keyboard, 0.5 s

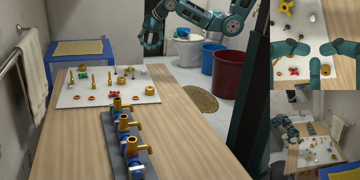R 66 358 1108, -14 99 2, 77 12 -63, 18, tips 0 -17 136, 15 9 136, -15 9 136. Base. Camera 504, 0 46 89, 100 0 0

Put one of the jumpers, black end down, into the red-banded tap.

B 79 0 0.0
